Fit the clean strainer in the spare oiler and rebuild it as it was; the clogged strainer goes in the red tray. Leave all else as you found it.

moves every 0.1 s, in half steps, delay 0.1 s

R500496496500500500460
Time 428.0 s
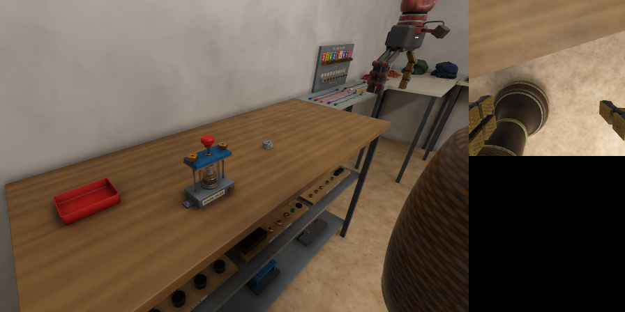C529 R619543433500600499588500548132e616396363

R487496491500502500460
R466496486502504500460
R439496475502514500500
R413498462500530500500
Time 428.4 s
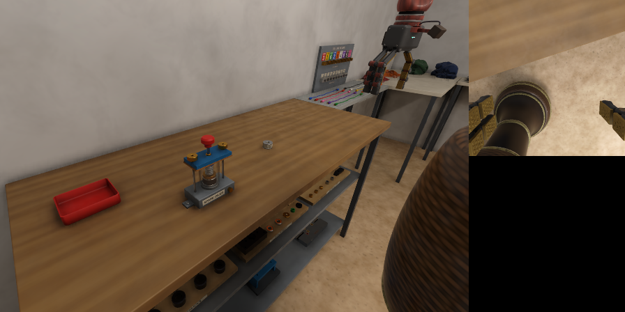C529 R614543432500600500589500546132e614395362

R400498457500544500460
R396498456500552502460
R396498456500556502460
R396498456500558502460
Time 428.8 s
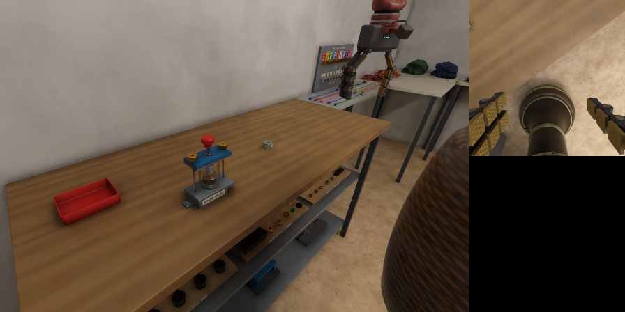C529 R592543423501600500599499513102e605393357

R394498456500560504460
R394498456498560504460
R394498458498558504500
R394498458500558502500
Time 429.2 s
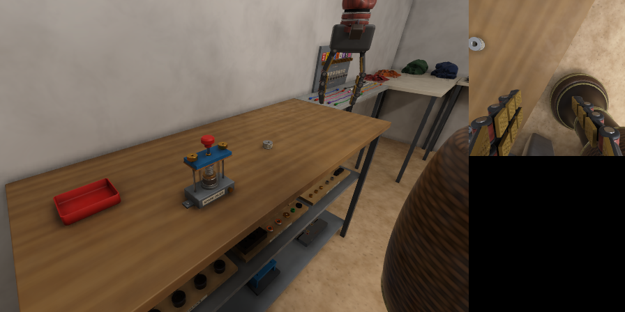C529 R567544413501600500593499464061e593392351

R396498458500560502500
R396498458498560504500
R396498458498558504500
R396500458498558504500
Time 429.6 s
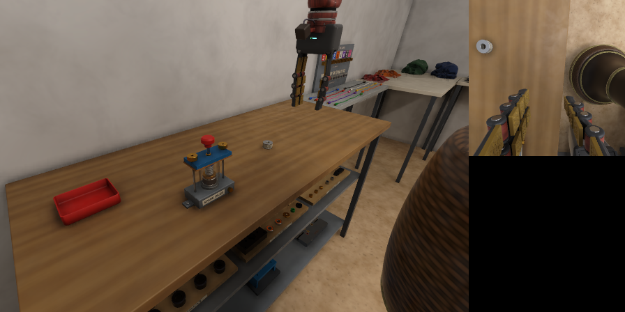C529 R546544405501600500572499431049e585393349

R396500458500560504500
R396498458500560502500
R396498458498560502500
R397500460498560504500
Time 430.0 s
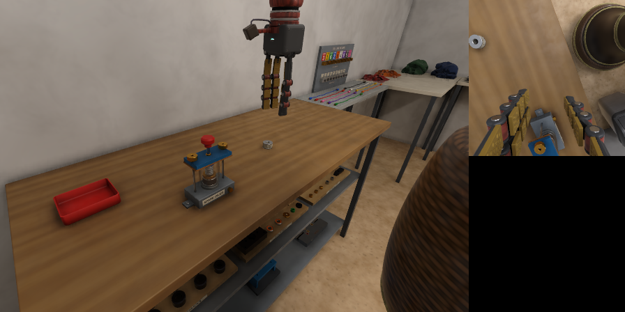C529 R523544396501600501536500407049e574395346

R399502460500558504500
R398500458500558502500
R398500458498554502500
R401502461498548504500
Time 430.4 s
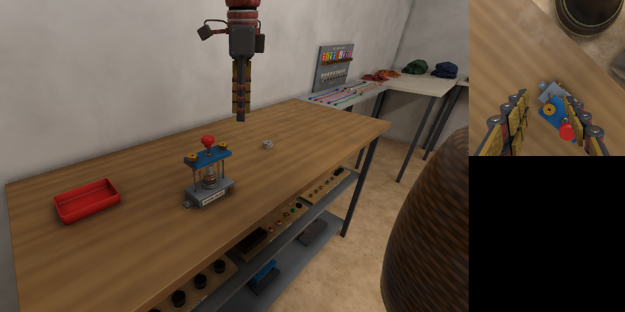C529 R500545387501600501492501400049e562400344

R418506468500534502500
R439506475500518502500
R466508486
R489510495498502504500
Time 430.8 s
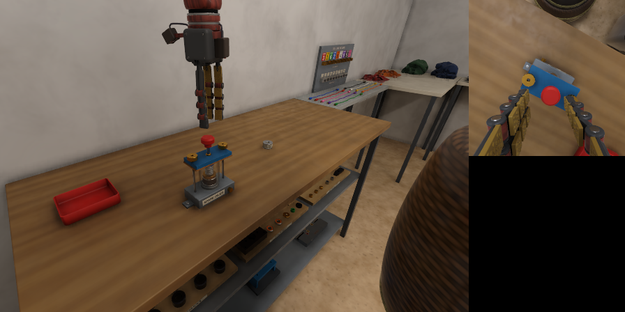C529 R483547380501600500471501404049e552405342

R502510500
hold
R504498500500500500500
hold
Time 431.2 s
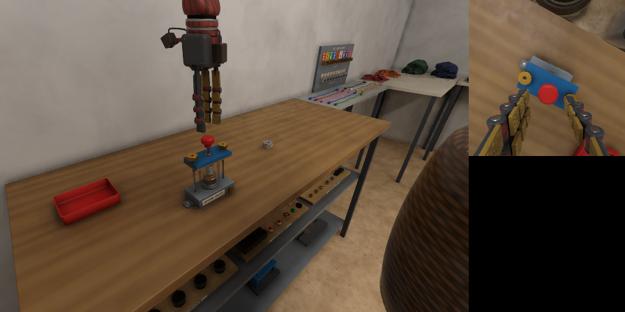C529 R483549380500600500471500404049e550407342

R502496498
hold
hold
R506492499
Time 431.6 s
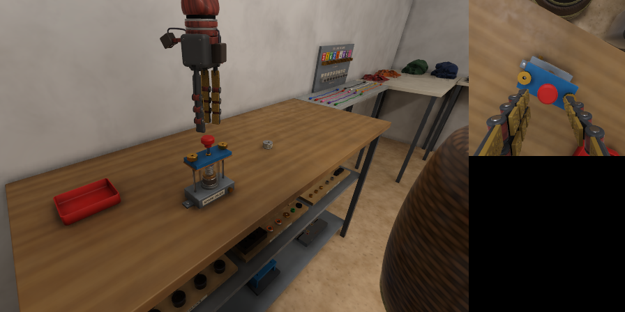C529 R483549380500600500471500404049e550407342

hold
hold
R504496498
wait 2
R504510498
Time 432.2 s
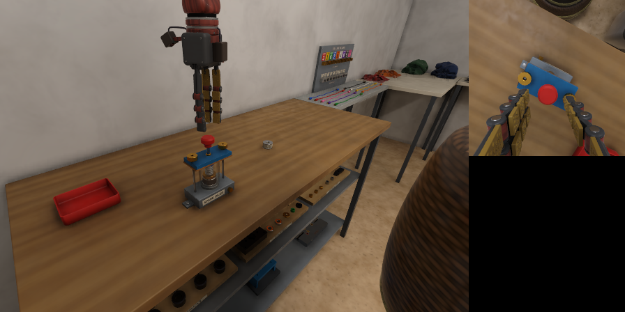C529 R483549380500600500471500404049e550406342

R503528496
R502542496500500502500
R502544498
R504534500
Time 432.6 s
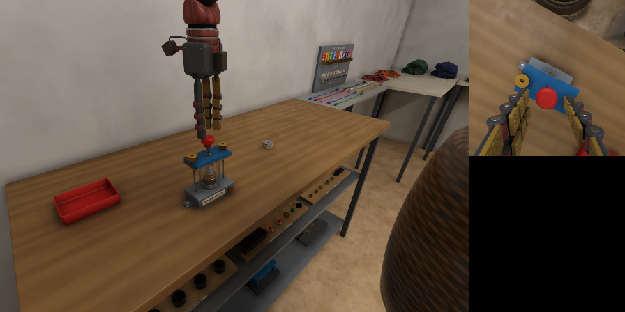C529 R483554379500600500471500404049e548409343

R504520500502500500472
R504508500
hold
hold
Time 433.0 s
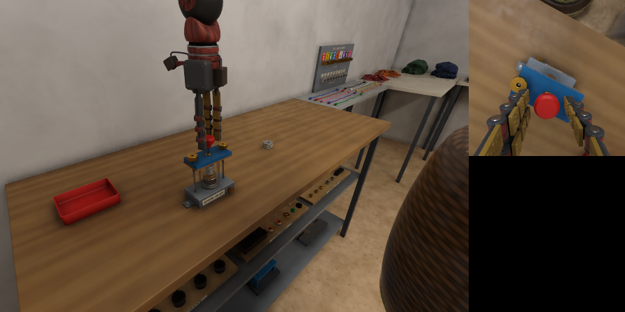C529 R483561379500600500471501404049e546412344

hold
hold
hold
hold
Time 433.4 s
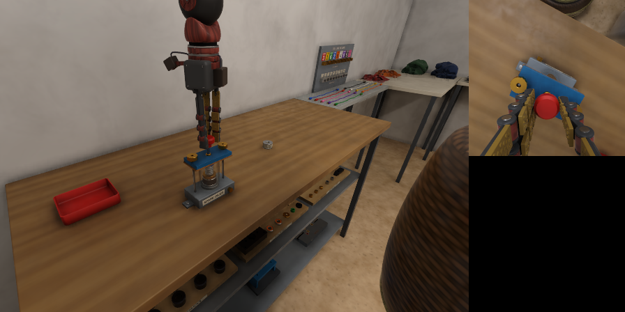C529 R483561379500600501471501404032e546412344

hold
hold
R502496498500496500500
R502496498500460500500
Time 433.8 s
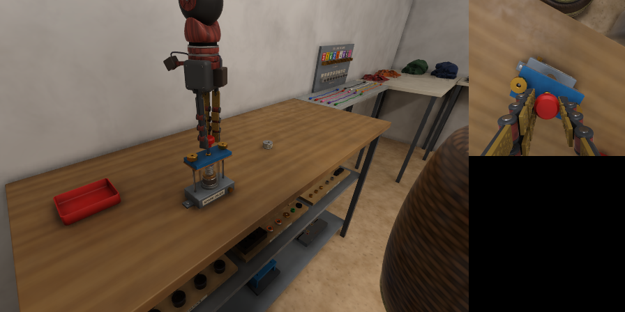C529 R483561379500600501471501404031e546412344

R502496498500412500500
R502496500500384500500
R502496500500380500500
R502496500500380500500
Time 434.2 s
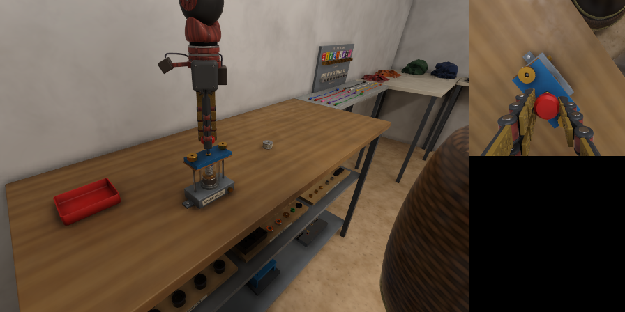C529 R483561379500600500524501403031e546412344

R502496498500380500500
R502496498502380500500
R502496498502382500500
R502496498502382498500
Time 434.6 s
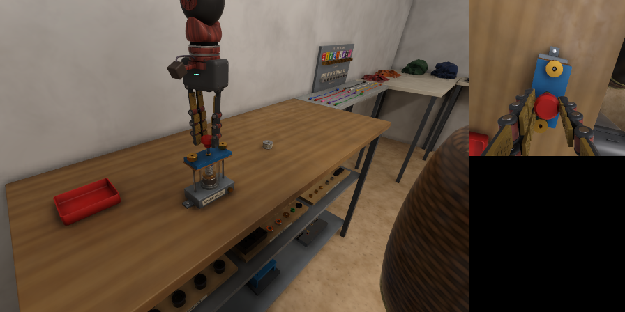C529 R483560379499600500591501459031e546412344

R502496498502380500500
R502496498502380500500
R502496498502380498500
R502496498502380500500
